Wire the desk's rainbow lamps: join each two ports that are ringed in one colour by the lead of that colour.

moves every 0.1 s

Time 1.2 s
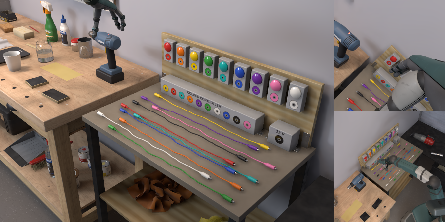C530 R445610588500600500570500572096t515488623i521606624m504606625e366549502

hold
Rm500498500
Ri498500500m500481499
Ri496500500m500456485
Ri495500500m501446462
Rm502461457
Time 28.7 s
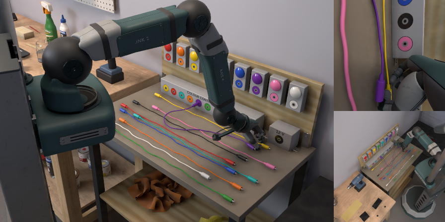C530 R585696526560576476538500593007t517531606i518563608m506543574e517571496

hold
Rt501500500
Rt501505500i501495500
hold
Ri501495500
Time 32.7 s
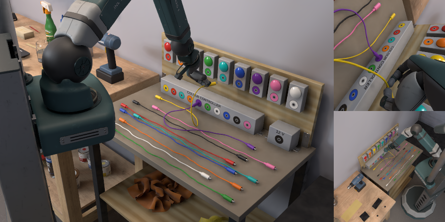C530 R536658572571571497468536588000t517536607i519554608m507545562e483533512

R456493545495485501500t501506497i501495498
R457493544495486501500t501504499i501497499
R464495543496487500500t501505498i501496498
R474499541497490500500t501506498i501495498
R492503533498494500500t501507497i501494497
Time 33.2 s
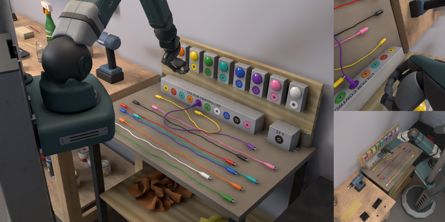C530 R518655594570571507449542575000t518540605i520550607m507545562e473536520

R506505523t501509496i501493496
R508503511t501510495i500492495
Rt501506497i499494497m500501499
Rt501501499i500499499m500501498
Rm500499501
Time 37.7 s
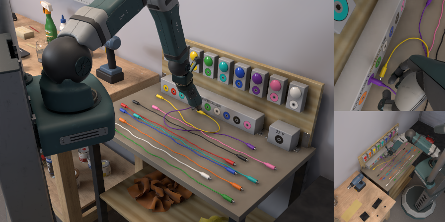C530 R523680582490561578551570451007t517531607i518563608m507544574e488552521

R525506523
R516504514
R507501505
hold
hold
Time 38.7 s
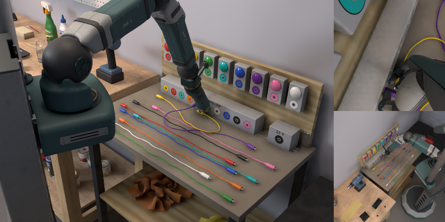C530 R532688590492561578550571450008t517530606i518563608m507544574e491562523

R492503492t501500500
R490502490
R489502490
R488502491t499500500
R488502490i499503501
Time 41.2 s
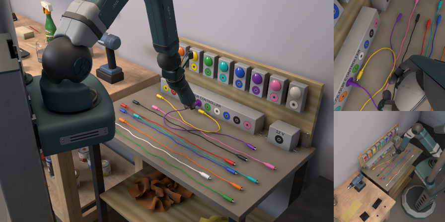C530 R516666560493562578550570449008t517530606i518563608m507544574e483531509

hold
Rt512506502i499507505m499499504
Rt535522500i497530511m498509530
Rt545540489i504563500m496551551
Rt534551475i506562489m498596530
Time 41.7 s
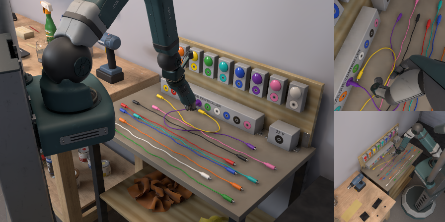C530 R516666560493562578550570449007t542543609i515584618m505546596e483531509

Rt507552467i510544480m500593497
Rt493536474i507519486
Rt486520485i504504496
Rt492506496i502496504m500499500
Rt495494509i502488511m500451520
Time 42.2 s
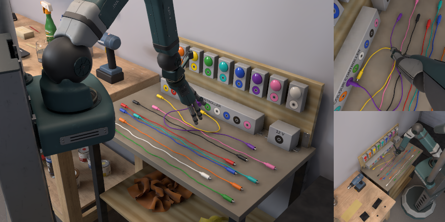C530 R516666560493562578550570449024t557604572i526639602m504647608e483531509

Rt492484517i502477517m501404499
Rt483478518i503480513m501407457
Rt480483511m500447442
Rt485492504i500491504
Rt494496501i499493503
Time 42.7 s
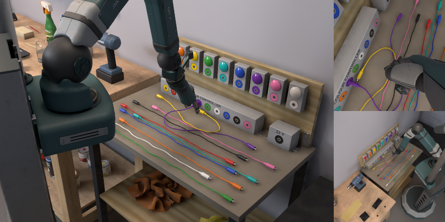C530 R516666560493562578550570449000t534581593i529614619m505540571e483531509

Rt499497501m500500493
R500500500500499499500t500497501m500501495
R502500500499493497500
R505501501497486493500
R507501501495479490500
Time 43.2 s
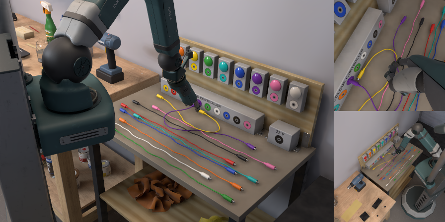C530 R517666560489564576558566453000t533578594i529610621m505540564e484532509

R508501501494474487500
R508501502494473486500
R508501502493473486500
R507501502493473486500
R507501502493473486500
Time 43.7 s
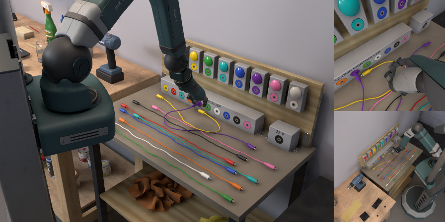C530 R520667560473576559588545482000t533578594i529610621m505540564e487533508

R507501503493473485500
R507500503492473485500
R506501503492474485500
R506501502492474485500
R505501502492474485500
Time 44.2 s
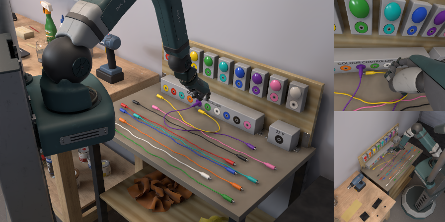C530 R523668561473590534596520522000t533578594i529610621m505540564e488535508

R505501503491474485500
R505501503491475485500
R505502503491475484500
R505504503492476484500
R506508505492478485500
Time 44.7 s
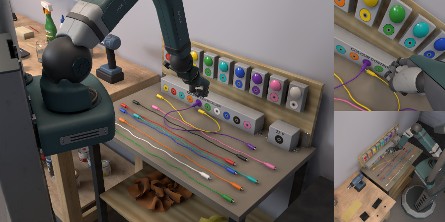C530 R527669561490599511580502560000t533578594i529610621m505540564e489536510

R507518507494485490500
R509526509497492495500
R509529509499497498500
R508526508
R505521504
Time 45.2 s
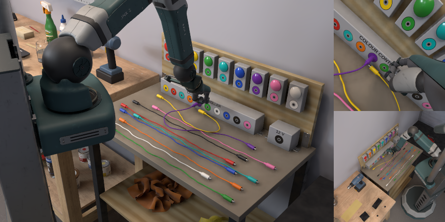C530 R531681565498600504570498572000t533578594i529610621m505540564e493548515

R502517502
R500515500
R500515500
R501514500
R500514500
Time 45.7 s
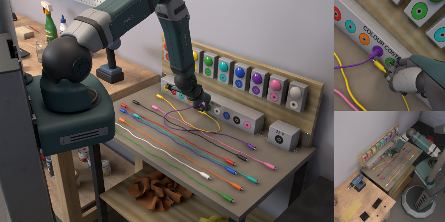C530 R532690566498600504570498572000t533578594i529610621m505540564e495555517

R500513500
R500513499
R500508500
R500504500i500499501
hold
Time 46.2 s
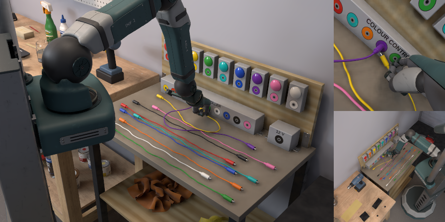C530 R532694566499600504570498572000t533578594i528611620m505540564e496559518

Ri501498501
Ri501497501
hold
R499501499
R495501495i501497502
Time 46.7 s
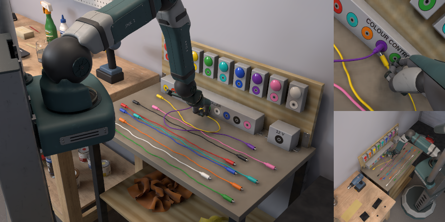C530 R532694566499600505570497571000t533578594i529611621m505540564e496560518

R491501490
R489501486i500495502
R489501485i500496502
R489501485
R489502485
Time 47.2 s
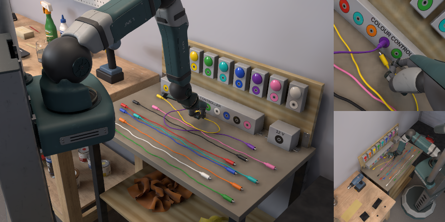C530 R528694560499600505570497571000t533578594i530614621m505540564e496557517

R489501485i499495502
R490501485499500501500
R490500485i498494502
R491497486
R494485491
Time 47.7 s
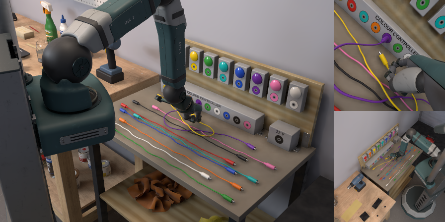C530 R523694553499600504570497571000t533578594i529610622m505540564e496555517

R498472497i499496501
R498456498i500499500
R496447495i500502499
R495449494i501503499
R495460495
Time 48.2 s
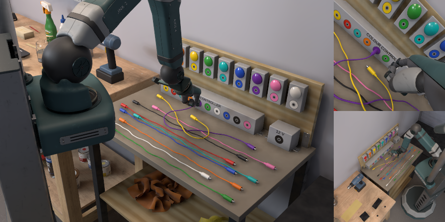C530 R521673551499600504570498571000t533578594i528609622m505540564e489536509

R497478497
hold
hold
hold
hold
hold
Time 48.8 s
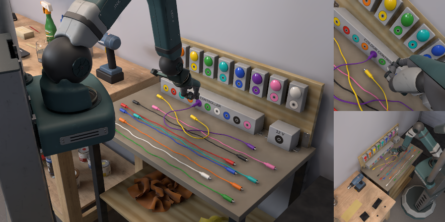C530 R520667550499600504570498571000t533578594i529610622m505540564e486531506

Rt500494508i498500500m500500501
Rt497473524i493499502m501501503
R500500500500500500500t490436531i490497502m501501505
Rt486426521i491496502m501503508
Rt485439504i493497501m500502507
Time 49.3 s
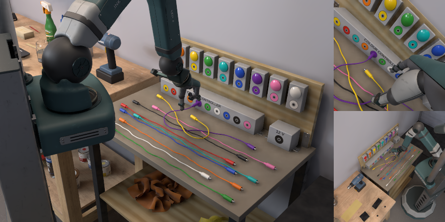C530 R520667550499600504570498571049t522511628i518607623m506542571e486531506

Rt490466496m500502505
Ri498499500
hold
R502501501500501500500t500509501i500494502
R507506509503506503500t500512501i500484500
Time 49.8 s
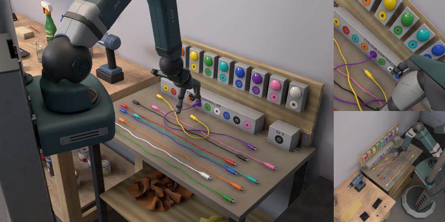C530 R520668551498600504571498571064t515494624i515602625m506543574e487531506

R513514518507512506500t500513500i500484499
R519521527511517508500t500510495i500489494
R522526532514520509500t500511489i501488483
R520532529513518509500t501511484i501489485
R515537523510514507500t501510487i501491490
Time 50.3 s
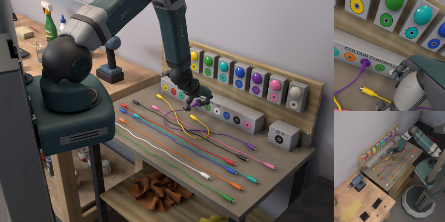C530 R529680565487596525588499547031t516514611i516577609m506544574e493545513

R508536514506508504500t501512492i501491497
R502530506t500510497i501488500
R500518501t501511499i501493500
Ri501495500
R500500500t501505500i500497500
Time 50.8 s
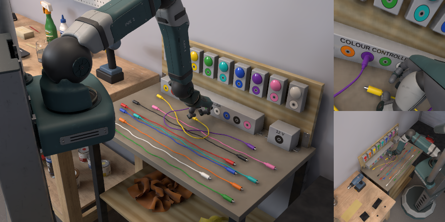C530 R530691568486595530590500543010t518529607i518565608m506544574e496558518

Rt499494499i500496499
Rt500499500i500499500
Rt500501500
R500500500500500500500t500503500
Rt500501500i500499500
Rt500503498i500496498m500500499
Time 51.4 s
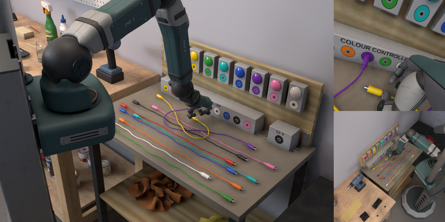C530 R530691568486595530590500543009t517529606i518563608m506543574e496558518

Rt500501500i499500500m500500501
Ri500501500m500500501
hold
R500501500
R500507500
R500513500
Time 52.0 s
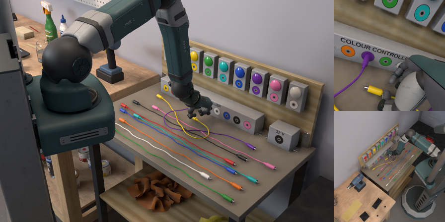C530 R530692568486595530590500543008t517530606i518563607m506543575e496559518

R500516500
R500515500
R500510499
hold
hold
